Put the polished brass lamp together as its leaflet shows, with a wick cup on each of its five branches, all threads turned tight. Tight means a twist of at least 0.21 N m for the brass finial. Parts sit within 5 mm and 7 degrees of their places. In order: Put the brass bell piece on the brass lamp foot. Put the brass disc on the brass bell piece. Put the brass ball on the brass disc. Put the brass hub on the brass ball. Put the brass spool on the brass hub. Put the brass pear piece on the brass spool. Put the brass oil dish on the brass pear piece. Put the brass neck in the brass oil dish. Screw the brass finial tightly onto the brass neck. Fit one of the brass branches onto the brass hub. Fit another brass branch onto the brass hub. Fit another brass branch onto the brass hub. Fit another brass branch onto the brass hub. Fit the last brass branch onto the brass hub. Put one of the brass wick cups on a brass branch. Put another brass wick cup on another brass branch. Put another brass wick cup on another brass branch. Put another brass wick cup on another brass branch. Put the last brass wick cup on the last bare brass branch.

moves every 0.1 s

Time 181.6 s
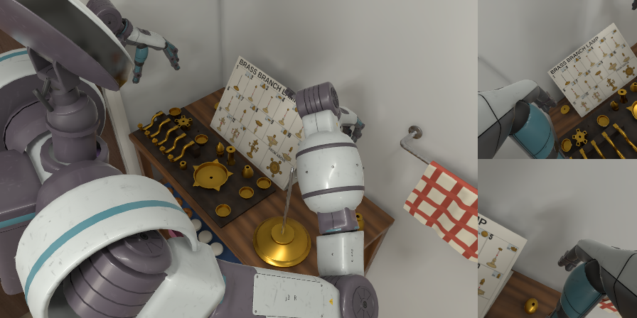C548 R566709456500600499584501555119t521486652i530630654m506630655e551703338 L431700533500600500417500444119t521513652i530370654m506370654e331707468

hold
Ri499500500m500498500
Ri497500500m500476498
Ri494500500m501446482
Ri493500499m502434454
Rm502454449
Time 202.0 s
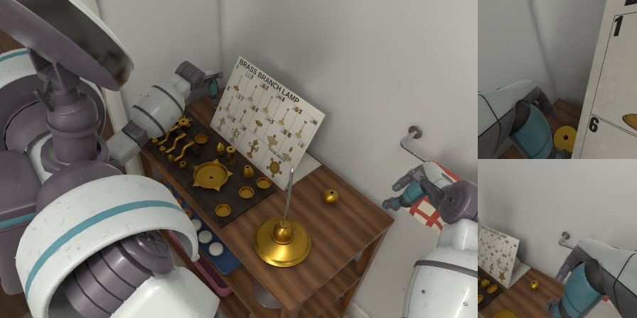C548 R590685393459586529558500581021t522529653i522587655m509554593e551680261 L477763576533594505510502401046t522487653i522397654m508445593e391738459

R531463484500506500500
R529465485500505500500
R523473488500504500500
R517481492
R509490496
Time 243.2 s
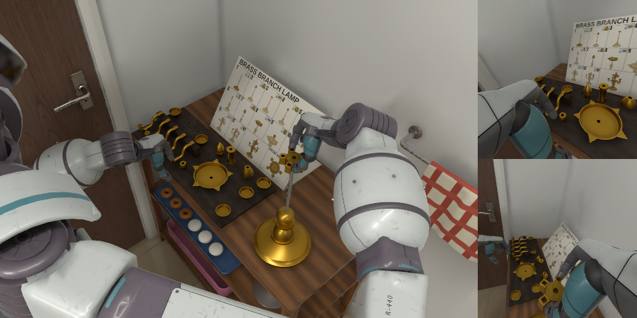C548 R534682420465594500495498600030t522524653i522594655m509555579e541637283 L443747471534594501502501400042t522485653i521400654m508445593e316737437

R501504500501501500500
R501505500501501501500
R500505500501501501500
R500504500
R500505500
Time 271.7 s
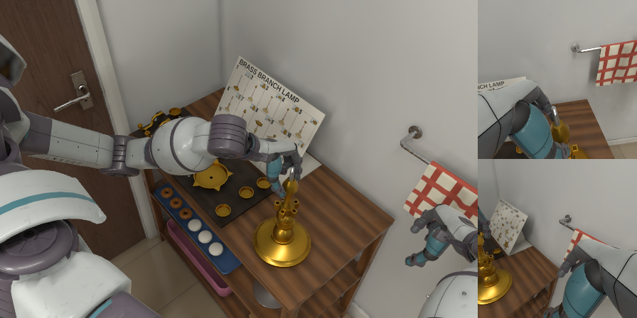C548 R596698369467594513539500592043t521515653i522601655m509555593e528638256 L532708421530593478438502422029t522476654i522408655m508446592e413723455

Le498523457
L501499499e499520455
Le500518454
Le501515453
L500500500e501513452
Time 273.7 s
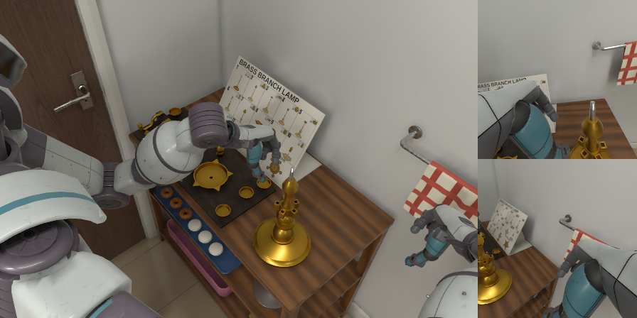C548 R596698369467594513539500592043t521515653i522601655m509555593e528638256 L517707434530594484447503416029t522476654i522408655m508446592e404734440

L468528531502490505500
L470531530502488506500
L472535530502487507500e470507505
L474537530502486507500
L475538530502486507500
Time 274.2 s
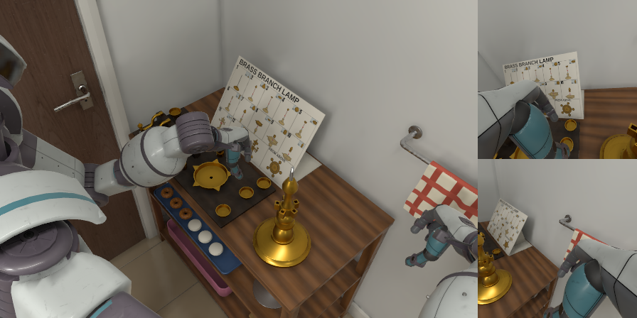C548 R596698369467594514539500592043t521515653i522601655m509555593e528638256 L501724451523597493466502406029t522476654i522408655m508446592e387739442

L475540528502485508500
L476538528502484508500e482505499
L476537529502484508500e484503500
L474537530501484508500e485503499
L473536530500484508500e487503498
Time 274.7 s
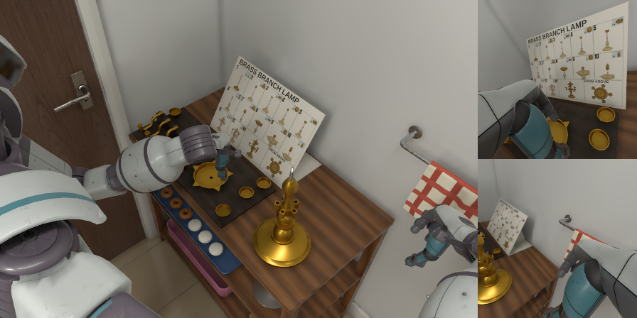C548 R596698369467594514539500592043t521515653i522601655m509555593e528638256 L486744467510599500493501400029t522476654i522408655m508446592e376742441

L473534529500484508500e488502498
L475530527500486507500e490501499
L481523520500490505500e492501499
L487518513500493504500e495502499
L494509506e498501500
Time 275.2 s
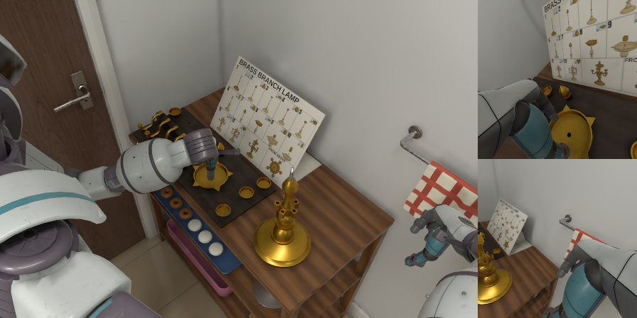C548 R596698369467594513539500592043t521515653i522601655m509555593e528638256 L474759479500600500516500401029t522476654i522408655m508446592e371743440

hold
L500500500500500500500
hold
hold
Lt500508501i500489499m500498506
Lt498530500i500471496m498484529
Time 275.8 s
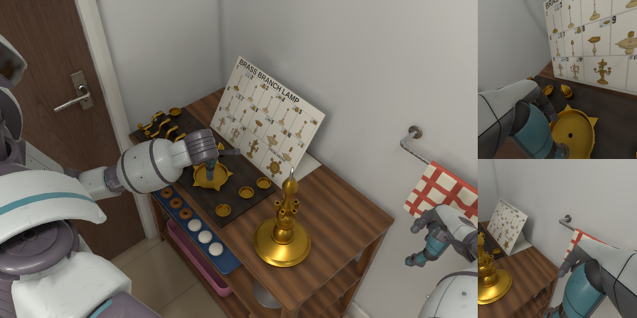C548 R596698369467594513539500592043t521515653i522601655m509555593e528638256 L474759479499600500516500401032t521478654i522405655m508446594e371743440

Lt499550490i503447484m497443546
Lt498553479i508446477m497412533
Lt499537479m500420509
Lt499519485
Lt502507493i502496497m501478492
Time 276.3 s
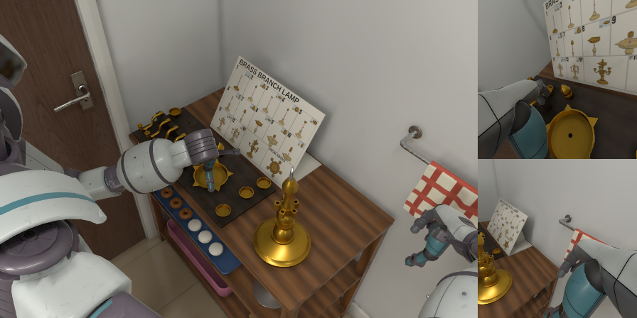C548 R596698369467594513539500592043t521515653i522601655m509555593e528638256 L474759479499600500516500401119t519542634i529341631m506350636e371743441

Lt502503496
hold
Lt500498501i500502502m500501502
L500502500t500498501i500501501m500501500
L500504500t500495504i500504502m500502501
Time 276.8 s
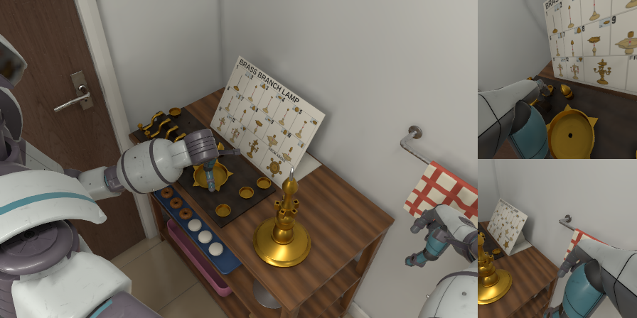C548 R596698369467594513539500592043t521515653i522601655m509555593e528638256 L474760479499600500516500401119t521543631i530342632m506341633e371743440

L500506500t500497502i500503503m500503503
L500505500t500495504i500504504m500504504
L500505499t500496506i500503504m500504505
L500505499i500504504m500505504
L500506500t500496504i500505504m500505504
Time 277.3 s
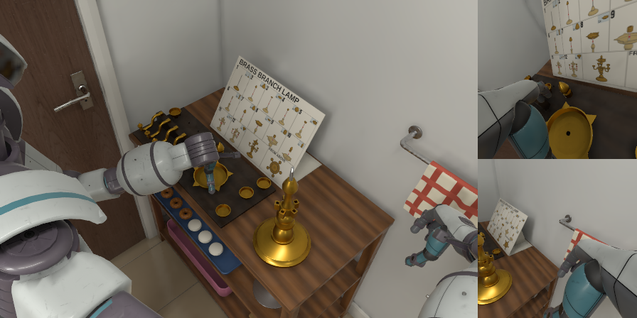C548 R596698369467594513539500592043t521515653i522601655m509555593e528638256 L474763479499600500516500401119t521537638i530347637m506347638e370743439

L501505500t500496502i500505504m500505504
L501505500i500505504m500504504
L500506500t500496502i500504504m500504504
L500508500t500495504i500505504m500505504
L500508500t500497502i500505504m500505504
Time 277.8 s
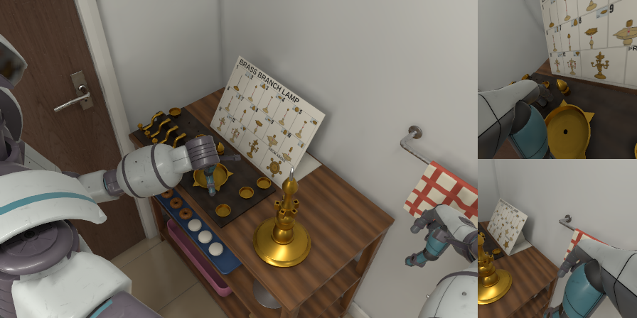C548 R596698369467594513539500592043t521515653i522601655m509555593e528638256 L474766479499600500516500401119t521530642i530355644m506354645e369744438

L500510500t500496503i500506504m500505504
L500510500t500496502i500502501m500501500
L500507500t500497500i500506502m500504501
Lt500502498i500501501m500501501
Lt500501500
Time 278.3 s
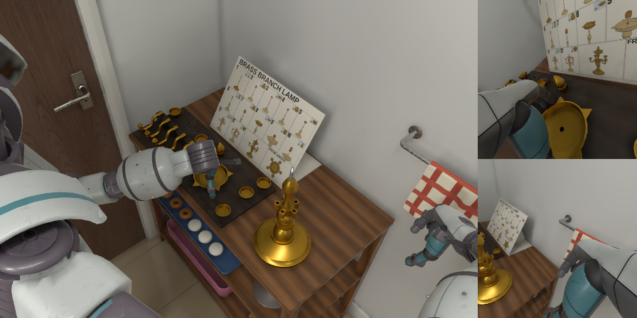C548 R596698369467594513539500592043t521515653i522601655m509555593e528638256 L474770479499600500516500401119t522526644i530362648m506360648e368744437

Lt500497502i500499500m499500500
Lt500500501i500501501m500502501
Lt500498501i500505503m500505503
Lt500496503i500506503
Lt500495503i500506504m500505503
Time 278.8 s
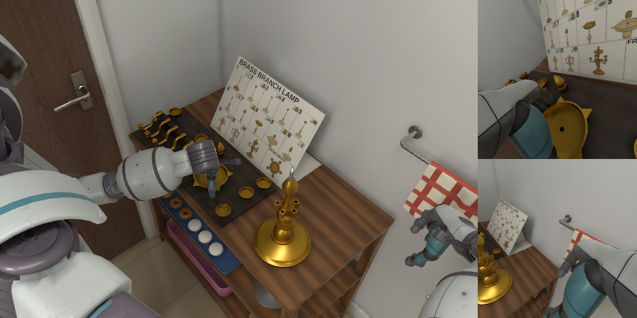C548 R596698369467594513539500592043t521515653i522601655m509555593e528638256 L474770479499600500516500401119t521524646i530365650m506363651e368744437

Lt500495503i500505503m500505503
Lt500494503i500505503m500505503
Li500502501m500505502
Lt500495503i500501500m500506501
Lt500496502m500505500
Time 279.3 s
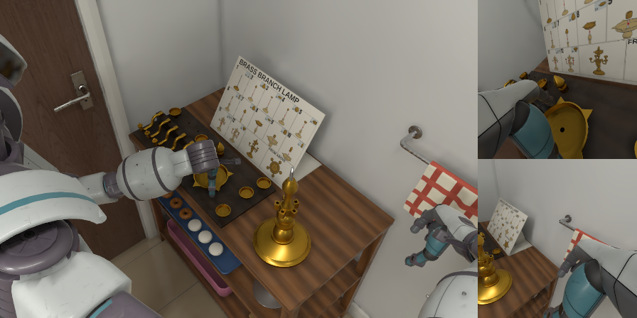C548 R596698369467594513539500592043t521515653i522601655m509555593e528638256 L474770479499600500516500401119t521515651i530367652m506371655e368744437

Lt500496502m500505500
L500501499t500496501m500505500
Lt500496501m500505500
Lt500494501m500505500
Lt500492502i500505502m500502500
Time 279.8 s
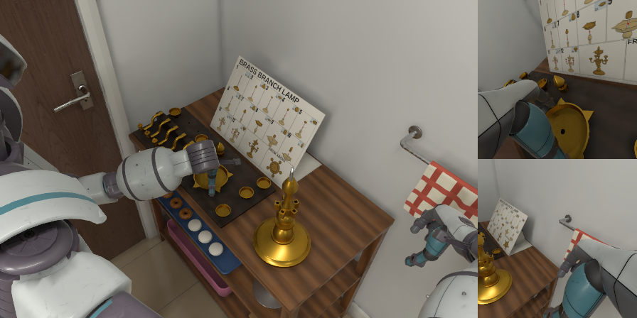C548 R596698369467594513539500592043t521515653i522601655m509555593e528638256 L474769479499600501516501401117t521511652i529371654m506378654e368744437

Lt501478504i500515504m500506500
Lt501465505i500524505m500512500
Lt501461504i500527505m500514500
Lt501462503i499527505m500514500
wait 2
L500494500
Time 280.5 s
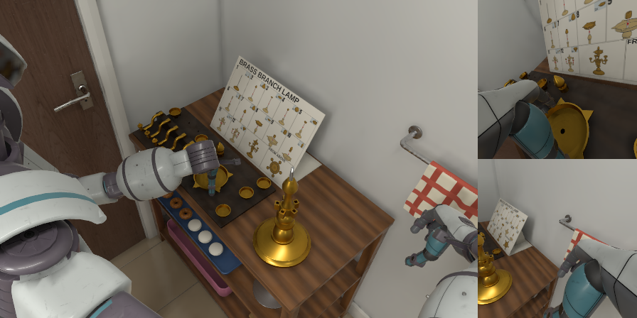C548 R596698369467594513539500592043t521515653i522601655m509555593e528638256 L474770479499600500516501401112t521507654i530373654m506378654e368744437

L500487500e503497506
L502477499500505500500
L504470497500510500500
L507468493500514500500
L512466490500517500500
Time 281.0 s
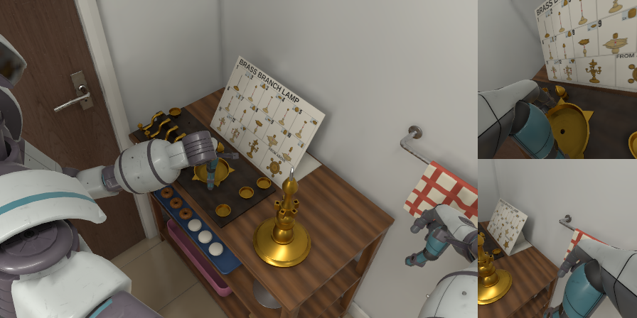C548 R596698369467594513539500592043t521515653i522601655m509555593e528638256 L476758478499600501504501400111t521507654i530373654m506378654e369742442

L516467488500519501500e508492520
L517469488499519500500e509491520
L517470488499519500500
L518471488499519500500
L518472488499519500500
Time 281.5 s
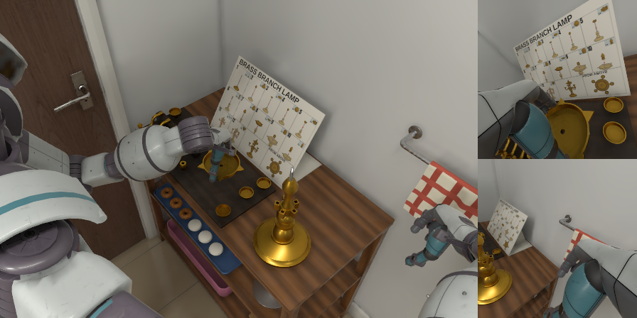C548 R596698369467594513538500592043t521515653i522601655m509555593e528638256 L485742471498600501469500405111t521507654i530373654m506379654e374738452

L517472489499518499500
L517472489500518499500
L517472489500519500500e513488517
L517472490499519500500e514487517
L516471491499519499500e515488516
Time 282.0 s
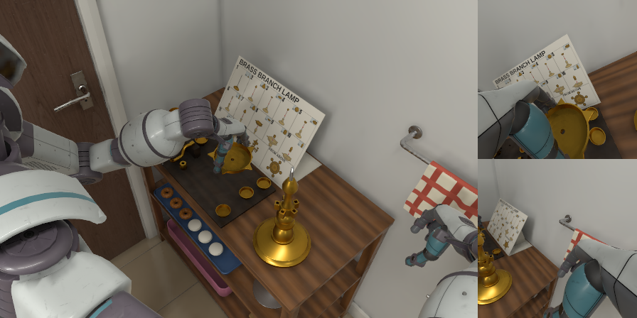C548 R596698369467594513539500592043t521515653i522601655m509555593e528638256 L494727466498600501438500421111t521507654i530373654m506379654e381732460

L516471491499519499500e515488514
L515471491499518500500e517487514
L516468491499518500500
L515470491499519500500t500463503m501514501
L516469491499519499500
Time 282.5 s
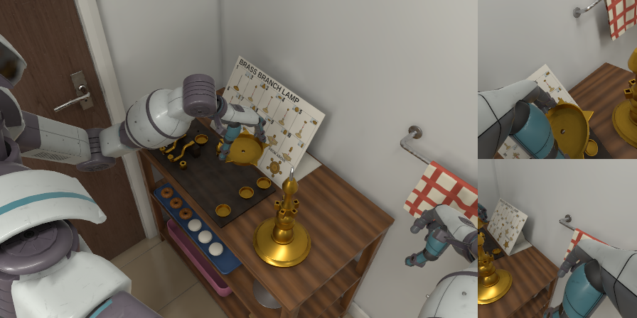C548 R596698369467594513538500592043t521515653i522601655m509555593e528638256 L503712461498600501415499447111t521508654i530373654m506379655e391724468

L515469490499519499500
L515468489499518500500
L516467487499518500500
L517468485499519499500
L517469483499519499500
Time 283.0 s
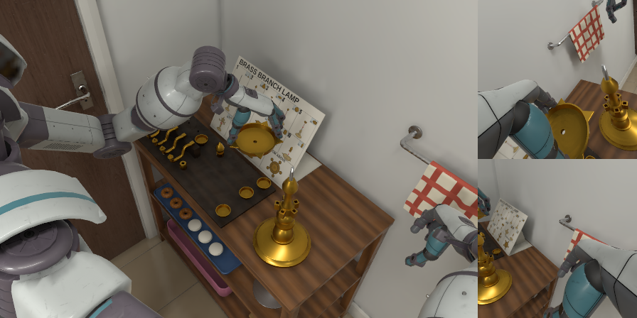C548 R596698369467594513539500592043t521515653i522601655m509555593e528638256 L511696454499600501402499480111t521508654i530373655m506379655e404715473

L518470480499518500500e526477509
L518471476500518500500e524469516
L520474471500519500500e522464520
L521478467499519500500e523466515
L522484463498518500500e524469510
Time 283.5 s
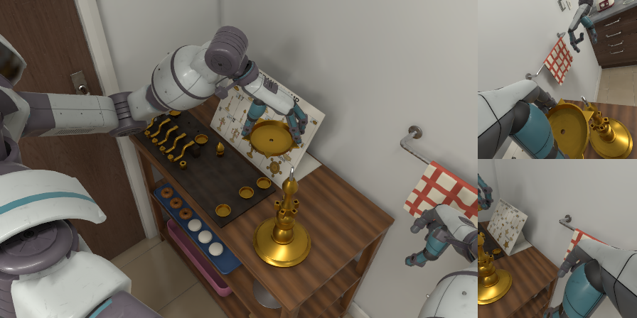C548 R596698369467594513539500592043t521515653i522601655m509555593e528638256 L522682440499600501401499515111t521508654i530373655m506379655e417699480

L523489459498518500500e522466512
L521495462499516500500e518468510
L517499469499512499500e514474506
L510506479498507499500e505484507
L505510489498504499500e499494505
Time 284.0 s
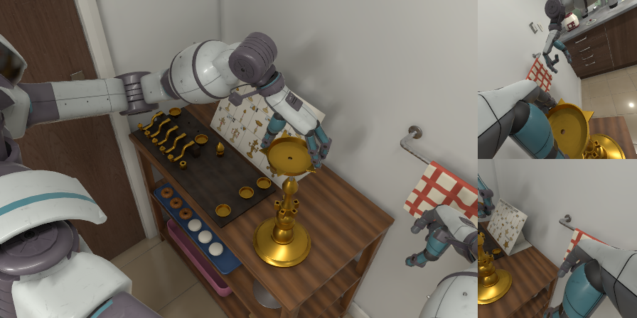C548 R596698369467593513539500592043t521515653i522601655m509555593e528638256 L532680423499600501408499539111t521508654i530373655m506379655e426684484

L502507497
L500502500499500500500
hold
hold
hold
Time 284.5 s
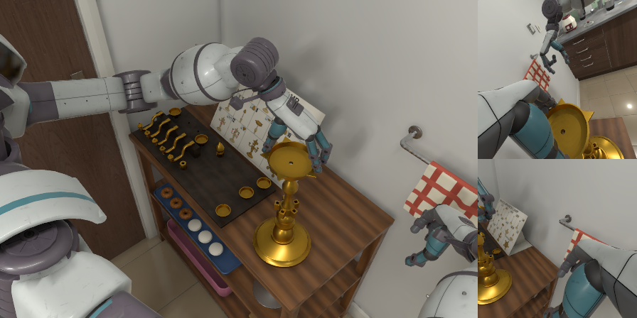C548 R596698369467594513539500592043t521515653i522601655m509555593e528638256 L532682422499600500409500540111t521508654i530373655m506379655e426684485

L502501499
L503503499499499500500t502462503i498525504
L503504499498499500500
L502503499
L501503500
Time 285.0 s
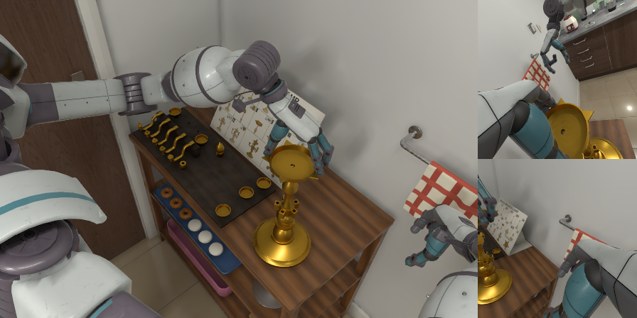C548 R596698369467594513539500592043t521515653i522601655m509555593e528638256 L533684422499600498408500539111t521508654i529374655m506379655e425685484

L500504500
L499505500
L499505500
L500505500
L500503500
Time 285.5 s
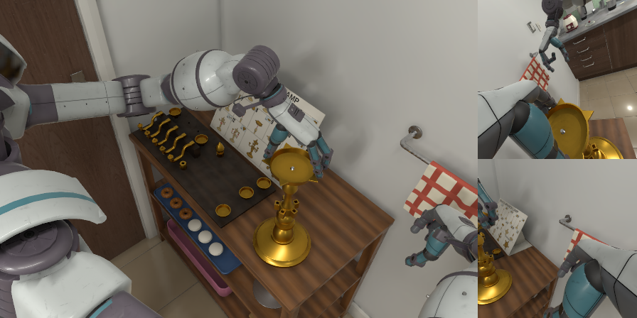C548 R596698369467594513539500592043t521515653i522601655m509555593e528638256 L533687422500600498408500539111t521508654i529374655m506379655e424687484

hold
hold
L499505500
L499511500
L500514500
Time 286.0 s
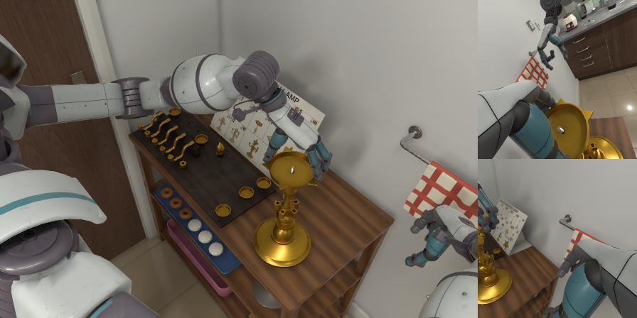C548 R596698369467594513539500592043t521515653i522601655m509555593e528638256 L533691422499600498408500539111t521508654i529374655m506379655e423688483

L500512500
L499511500
L499509500
hold
hold
L500501500
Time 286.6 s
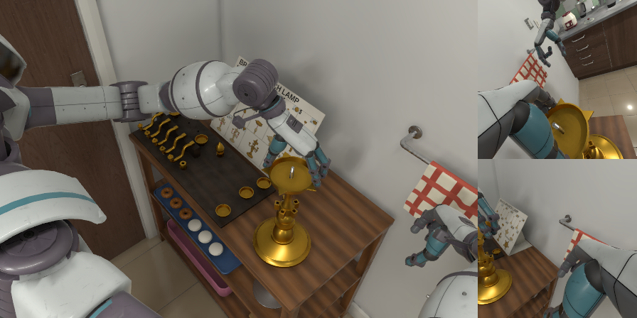C548 R596698369467594513539500592043t521515653i522601655m509555593e528638256 L533696422500600498408500539111t521508654i529374655m506379655e421691483

hold
L500499500
hold
hold
Lt500463503
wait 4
Lt500465503i499524504m501513500
L500500500t500483503i499511503m501506500
Lt501500500i500499500m500500501
Lt500501500m500499500
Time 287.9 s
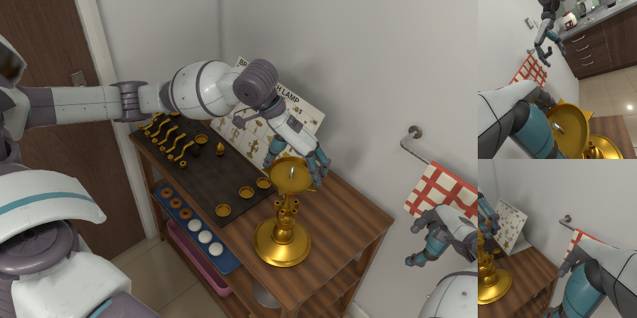C548 R596698369467594513539500592043t521515653i522601655m509555593e528638256 L533696422500600498408500539114t521509653i529372654m506378655e421691483

hold
Lt500499500i499500500m500499500
Lt500499500i500499500m500498500
Lt500504499i500495498m500494500
Lt500510496i501487494m500489497
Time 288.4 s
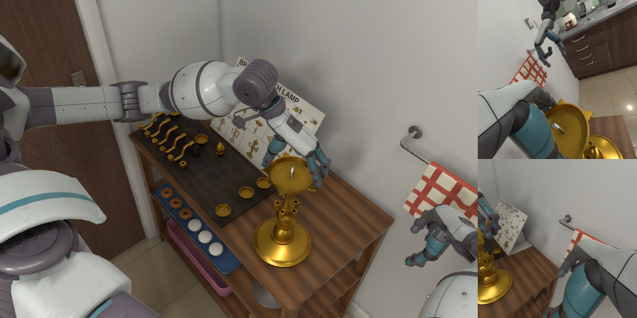C548 R596698369467594513539500592043t521515653i522601655m509555593e528638256 L533696422500600498408500539118t521511652i529371654m506375655e421691483

Lt500512494i500486492m500487495
Lt500510494i500489492m500489494
Lt500505497i500497497
Li500501500m500497498
L500495500
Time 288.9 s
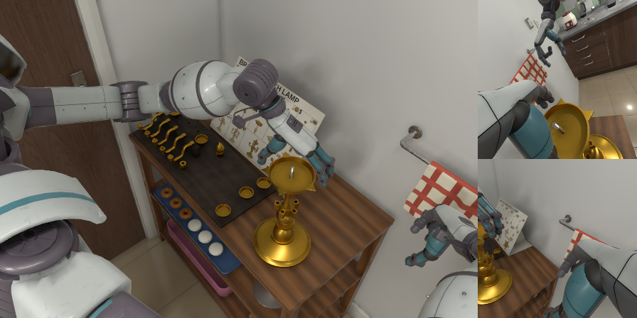C548 R596698369467594513539500592043t521515653i522601655m509555593e528638256 L533696422499600498408500539119t521524646i530359647m506360649e421691483

L500489500
L500484500
L499484500
L500488500
L500494500
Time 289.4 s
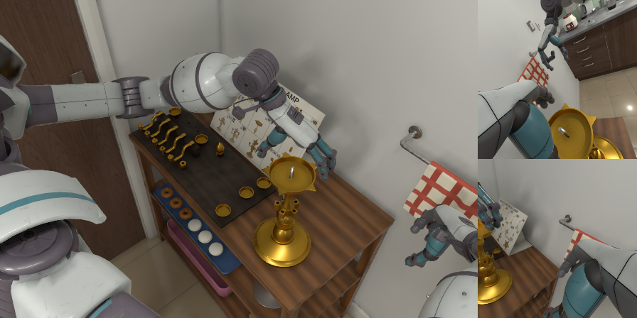C548 R596698369467594513539500592043t521515653i522601655m509555593e528638256 L533689422500600498408500539119t521524646i529360647m506360649e424688483

hold
hold
hold
Lm500502500
Lt500497501i498503502m500526501
Lt500493504i495507504m501560487
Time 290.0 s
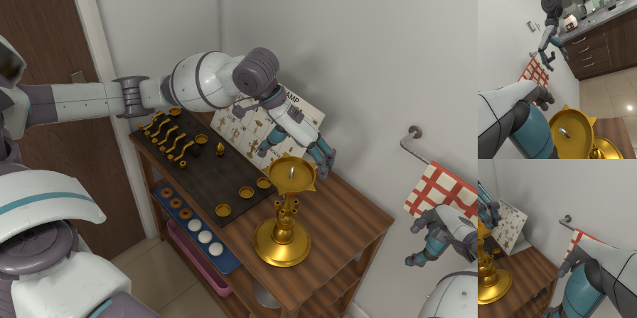C548 R596698369467594513539500592043t521515653i522601655m509555593e528638256 L533688422500600498408500539119t522522647i528362649m506378650e424687483

Lt500491505i493509505m502573460
Lt500491504m503554447
Lt500495502
Lt500499501m501506483
Lm500501494
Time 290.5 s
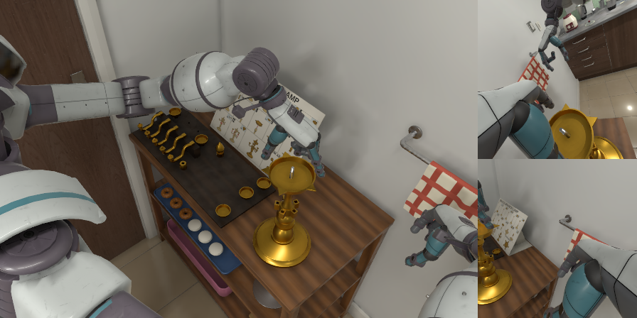C548 R596698369467594513539500592043t521515653i522601655m509555593e528638256 L533688422500600498408500539086t521514652i522370653m509445595e424687483

hold
L499494501499503500500m500500499
L497484503498507500500t500499500i499501500
L492475507498512501500
L485471512497516502500t500497501i500505502
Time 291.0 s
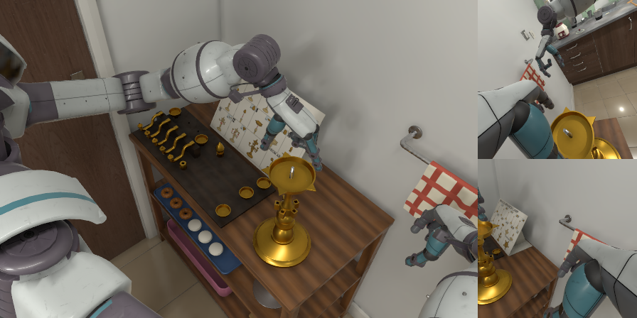C548 R596698369467594514539500592043t521515653i522601655m509555593e528638256 L531681423499600496414501551084t522513652i521371653m509445593e424685485

L479474518496517503500t500498501i500502501
L476480522496517504500t500497501i500504501
L475489524496518504500t500497501
L475496525496518504500t500498501i500502501
L476504526497518505500t500496500i500502500
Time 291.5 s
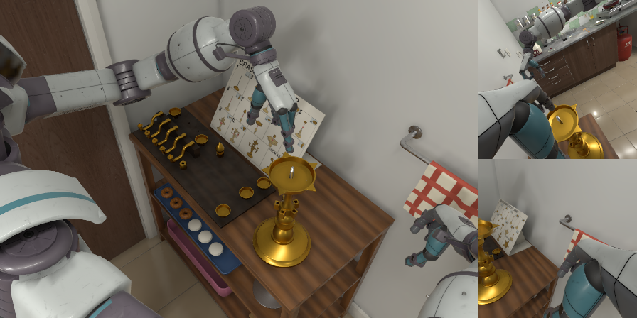C548 R596698369467594513539500592043t521515653i522601655m509555593e528638256 L517674435492599491435502576078t522509653i521376654m509445593e420680491

L478509525497518505500t500495501i500507501m500500499
L479515524497519506500t499500500i500502500m500501500
L480519523498519506500t500498500i500501500m500500501e493499505
L482521522498518506500t500497500i500502500m500500501e490489512
L483522521499518505500i500503500e489479517
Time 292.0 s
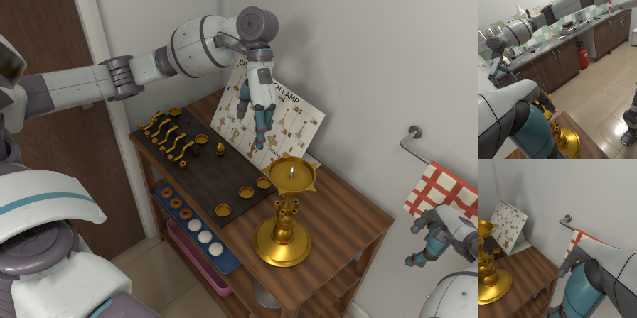C548 R596698369467594513539500592043t521515653i522601655m509555593e528638256 L506682447481598491464502593069t522504654i522382655m509446593e414679495

L483524520499518505500t500497500i500504500e491476517
L484525519499518506500i500503500e494476514
L485526518499518506500t500498500i500504500e497476512
L486526517500518505500t500497500i500503500e500475510
L486527516500518505500i500504500e502476508
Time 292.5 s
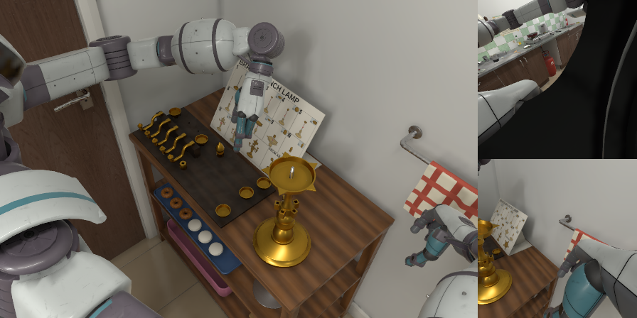C548 R596698369467594513539500592043t521515653i522601655m509555593e528638256 L497696456470595498497501600063t522499654i522387655m509446593e411667502

L486527516500518505500i500504500e504477505
L486528516501518505500t500495500i500504500e506478504
L486528515501518505500t500492500i500504500e507478502
L485530514501518505500t500491500i500504500e508479501
L486528514502517504500t500499500i500505500m500500499e509478500
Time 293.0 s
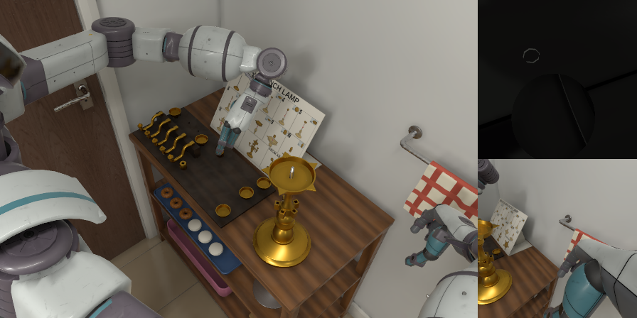C548 R596698369467594514539500592043t521515653i522601655m509555593e528638256 L489711465464593510530502595050t522490654i522394655m509446593e414655504

L485530514502517505500t500490500i501515500m500500496e510480499
L484530514502517504500t500501499i500501500m500500499e511480498
L484529514503517504500t500498499i500500499m500500501e511480497
L484528513503516503500t500498500i499498500e512480496
L483530512503516503500t499495500i499504500e513481495
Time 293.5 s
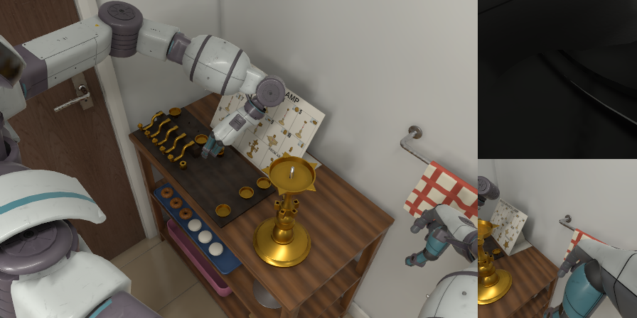C548 R596698369467594513539500592043t521515653i522601655m509555593e528638256 L480727473462589525557501582044t522487653i521400655m509446593e419645503

L483529512503516503500t500495500i500504500e512485495
L482528512503515503500t500495500i500505500e507496496
L481529512502514503500t500496500i500504500e502506498
L480529512502514502500t500496500i500505500e499509500
L480528511503514502500t500496500e498509500
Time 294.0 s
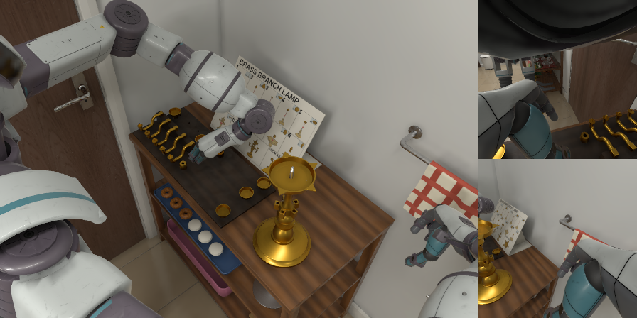C548 R596698369467594513539500592043t521515653i522601655m509555593e528638256 L470743480467586539577502563033t521480653i522407655m509446593e422644502

L479527511503513502500t500496500i501505500e497508501
L478526511503512502500t500496500e495507502
L475527511503512502500t500496500i500504500e493508503
L473526511503512501500t500496500i500502500e491507504
L474523511503511501500t500496499i500504499
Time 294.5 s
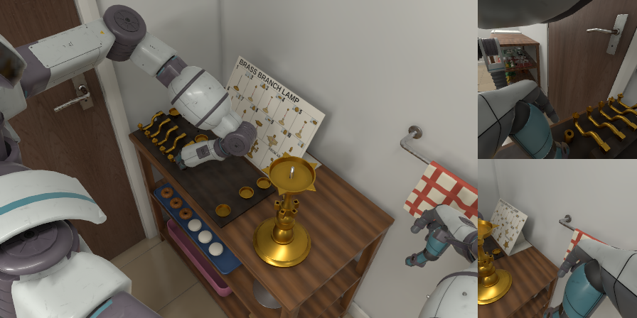C548 R596698369467594514539500592043t521515653i522601655m509555593e528638256 L457757487474583550590501544025t521474653i522412655m509446593e419648503

L479518509502508501500t501489498i502512498m500500497
L487511505501505501500t500501500i500499500m500500501
Lt500495500i500503500m500500499
Lt500504501i499494501m500500502
hold
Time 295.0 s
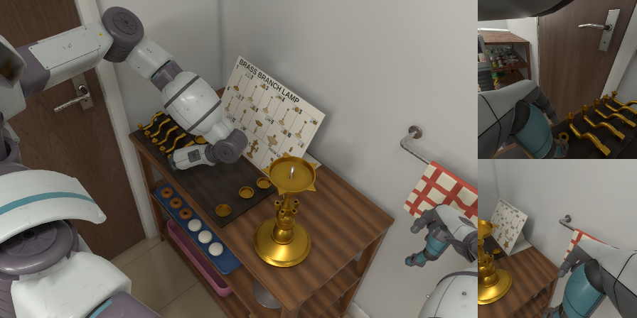C548 R596698369467594513539500592043t521515653i522601655m509555593e528638256 L453761489477582553592502538019t522470653i523415654m509446592e416650504

hold
L499504501t500501500
L498511503500500499500
L497516504
L497518506
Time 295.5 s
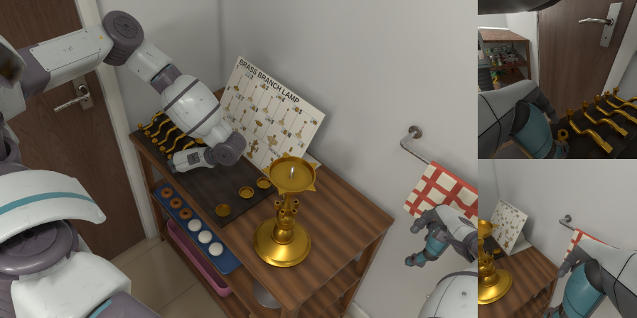C548 R596698369467594513539500592043t521515653i522601655m509555593e528638256 L452766490477582553592501539022t522472653i522413655m509446593e416652504

L498515506t500498500i500501500
L498513505t500494499i501505499m500500498e500505499
L498508503t500498500i500501500m500500499e501501499
Lt500495499i500505499m500500498
Lt499502501i499498501m500500501
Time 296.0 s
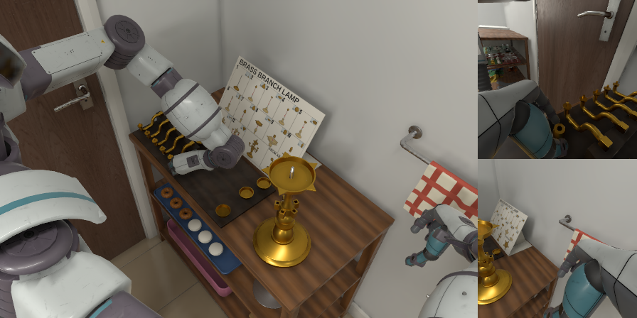C548 R596698369467594514539500592043t521515653i522601655m509555593e528638256 L451770492477582553592501538015t522467653i523417654m509446591e416655503

hold
Lt500499501i500501501
Lt500494500i501506500
L500500500500499500500i501507500
L500500500t500494500i501506500
